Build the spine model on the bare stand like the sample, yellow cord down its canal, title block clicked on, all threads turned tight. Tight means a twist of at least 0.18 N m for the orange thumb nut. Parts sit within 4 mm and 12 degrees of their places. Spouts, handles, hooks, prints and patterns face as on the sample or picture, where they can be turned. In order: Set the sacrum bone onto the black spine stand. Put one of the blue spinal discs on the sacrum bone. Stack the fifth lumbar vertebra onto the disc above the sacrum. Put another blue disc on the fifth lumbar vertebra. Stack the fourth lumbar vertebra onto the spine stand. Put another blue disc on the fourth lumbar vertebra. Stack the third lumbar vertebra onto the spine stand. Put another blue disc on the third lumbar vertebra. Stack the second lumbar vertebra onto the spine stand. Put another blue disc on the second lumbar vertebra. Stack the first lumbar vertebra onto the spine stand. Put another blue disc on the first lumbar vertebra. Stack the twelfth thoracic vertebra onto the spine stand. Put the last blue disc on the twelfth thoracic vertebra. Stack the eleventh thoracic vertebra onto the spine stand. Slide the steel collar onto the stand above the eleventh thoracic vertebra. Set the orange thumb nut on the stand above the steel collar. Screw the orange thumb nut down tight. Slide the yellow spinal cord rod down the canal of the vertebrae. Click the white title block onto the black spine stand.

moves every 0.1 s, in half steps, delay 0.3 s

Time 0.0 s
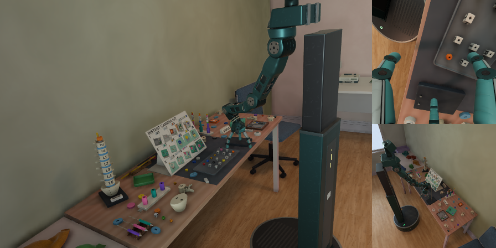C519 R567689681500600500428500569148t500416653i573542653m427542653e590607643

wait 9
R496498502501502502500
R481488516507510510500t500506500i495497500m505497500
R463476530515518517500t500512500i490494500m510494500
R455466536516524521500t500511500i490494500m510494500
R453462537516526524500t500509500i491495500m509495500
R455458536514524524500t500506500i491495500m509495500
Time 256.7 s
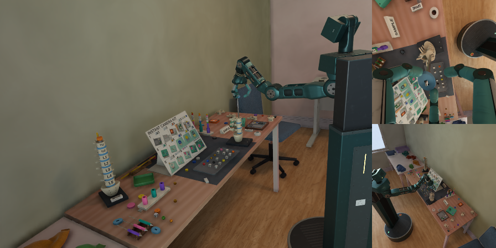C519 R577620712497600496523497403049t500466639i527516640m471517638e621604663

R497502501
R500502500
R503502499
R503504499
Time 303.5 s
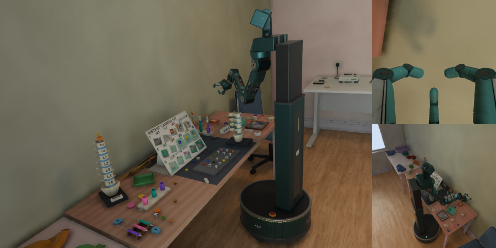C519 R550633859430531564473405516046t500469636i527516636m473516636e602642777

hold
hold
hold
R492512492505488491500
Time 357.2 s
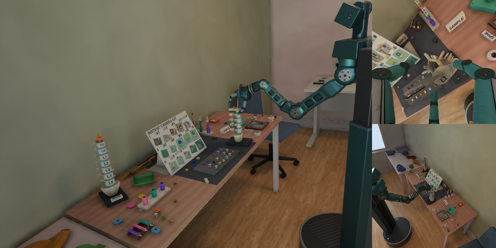C519 R571637711452584527582553480091t500446652i546527652m454527652e653635656

R500478500
R500490500
hold
hold
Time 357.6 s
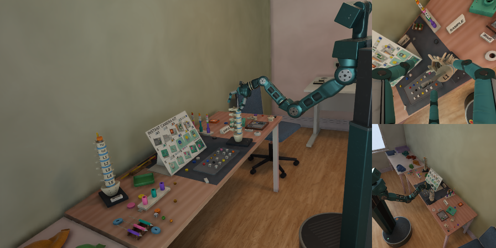C519 R571631711452584527582553480091t500446652i546527652m454527652e652633657

R516478519501498496500t500503500i497498500m503499500
R534456538500494490500t500509500i493496500m507496500
R556448556497494486500t500512497i489494496m511494496
R573464560494496484500t500512493i490494493m510494493
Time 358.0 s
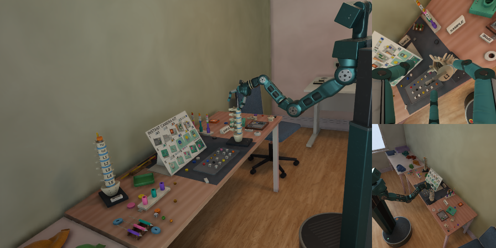C519 R571629711452584527582553480091t500446652i546527652m454527652e651632658

R592490547495504487500t500511488i490494488m510494488
R602514525494514491500t500510489i493496492m507496492
R606532508495520494500t500510496i491495497m508495497
R606536505495522497500t500497503i499500498m500500498
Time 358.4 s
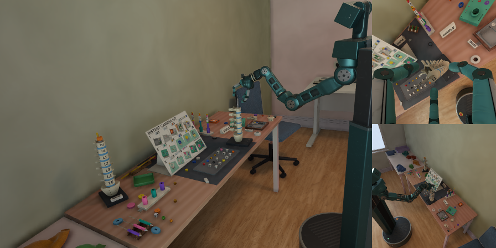C519 R581621721459588524587545482067t500458649i536521649m464521649e652623668

R606540505495522497500t500498499i499499495m501499495
R606540505494522498500
R607538504495524497500t500502494
R605538503495524497500t500506498i493496496m507496496
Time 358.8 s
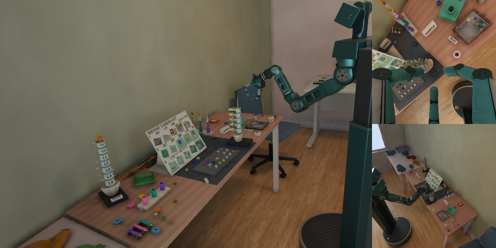C519 R600625724466590525587541472046t500469640i527516641m472516641e663631669

R604538504495522497500t500512495i485491491m515491491
R604540504495522497500t500501500i500500501m500500501
R606540505493522495500t500496500i507504503m493504503
R604538504492522497500
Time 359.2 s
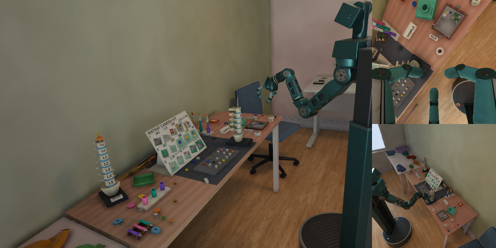C519 R625634725472592528580538455045t500468637i526515636m474515636e674640666

R604538504494522498500i505503502
R603538503495522497500
R594534502495520497500
R579528501495518497500
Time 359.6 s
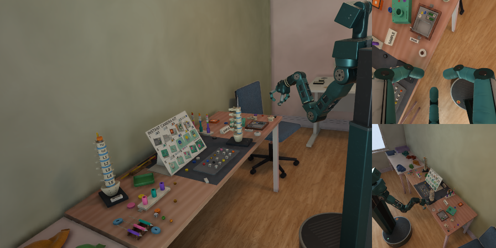C519 R647642726477593528573535441044t500469636i526515636m474515636e685647662

R548516501
hold
hold
R497500501
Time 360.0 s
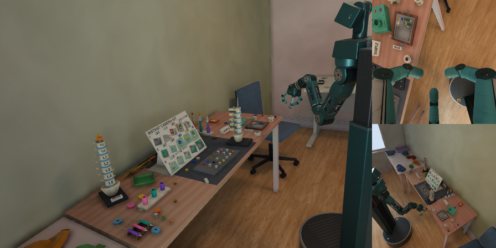C519 R667649727483595527564532430047t500468636i528516637m472516636e694651657

hold
hold
B500500501
B500500505
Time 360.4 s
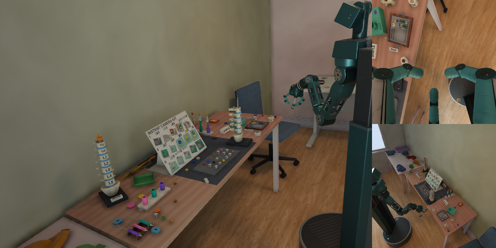C519 R669650727484595527563531429047t500468636i528516637m472516636e695651656

B500500512
B500500519
B500500525
R498500499 B500500531
B500500537
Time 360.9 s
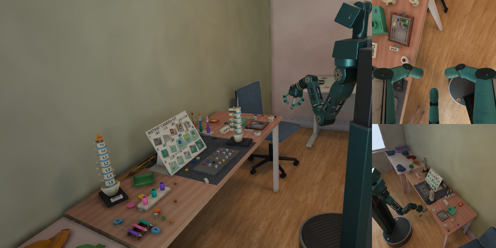C519 R668650726483595527564531430047t500468636i528516637m472516636e694651656

B500500543
B500500548
B500500554
R499500499 B500500559
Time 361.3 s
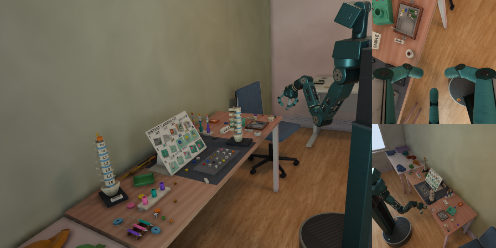C519 R656650722481595525570531436047t500468636i528516637m472516636e689651655

B500500563
B500500568
B500500572
B500500575
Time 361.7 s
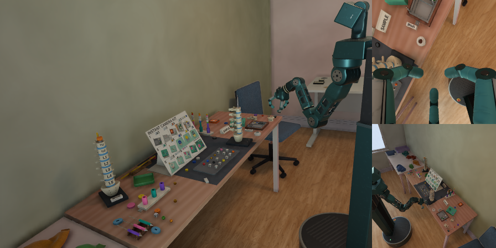C519 R637650713477595522579531447047t500468636i528516637m472516636e680651652

B500500578
B500500582
B500500584
B500500586
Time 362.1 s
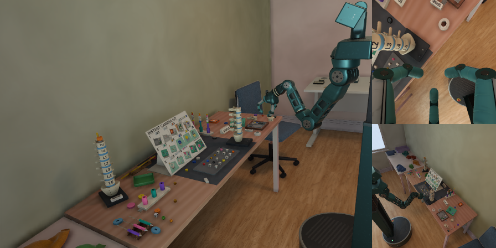C519 R615650697473595517588531464047t500468636i528516637m472516636e669651645

R499500498 B500500588
B500500589
B500500590
B500500590
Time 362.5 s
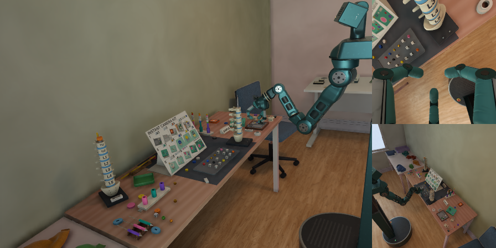C519 R593650672470595510594531486047t500468636i528516637m472516636e658651635

B500500590
B500500589
B500500588
B500500587
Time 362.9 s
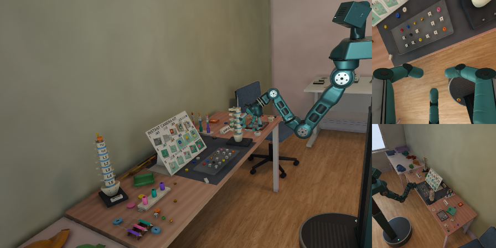C519 R577650640469595502594531511047t500468636i528516637m472516636e649651621

B500500585
B500500582
B500500578
B500500574
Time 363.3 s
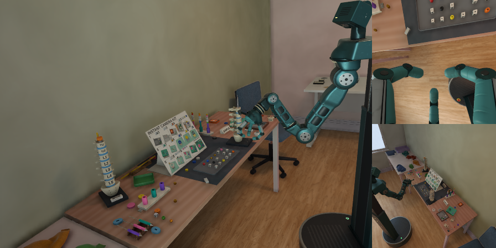C519 R570650606469595494589531534047t500468636i528516637m472516636e644651606

R499500502 B500500571
B500500568
B500500563
B500500558
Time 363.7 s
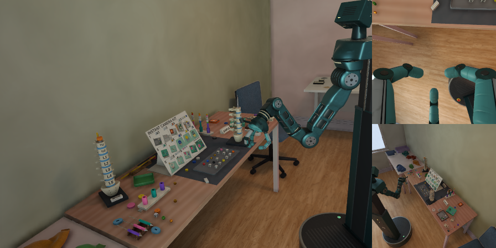C519 R571650574471595487579531553047t500468636i528516637m472516636e644651591

B500500552
B500500547
B500500542
B500500536
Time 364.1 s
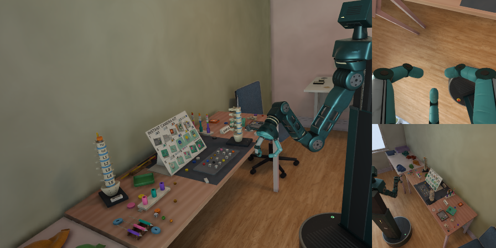C519 R576650550474595482567531567047t500468636i528516637m472516636e645651580

R499500501 B500500530
B500500524
B500500518
R500498503 B500500511
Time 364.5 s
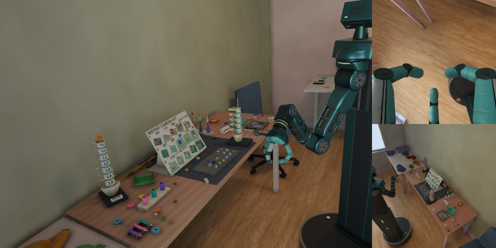C519 R582650535476595479559531574047t500468636i528516637m472516636e647651572

B500500505
B503500501
B508500500
B515500499
